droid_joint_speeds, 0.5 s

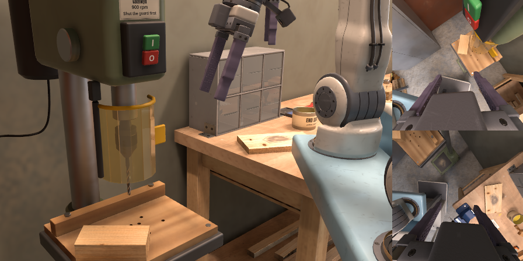R joints 65 -6 102 0 84 -65, 405 -454 370, 0 0 -100, 0 -100 0, 80. L joints -58 6 102 -21 72 82, 543 -80 318, 30 15 -94, 31 -95 -6, 80. Torso joints 796. Camera 535 583 463, 5 -95 -32, -100 -6 1

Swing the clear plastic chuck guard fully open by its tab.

[0.00, 0.00, 0.00, 0.00, 0.00, 0.00, 0.00, -0.20, 0.67, -0.68, -0.25, 0.29, 0.59, 0.34, 0.000]
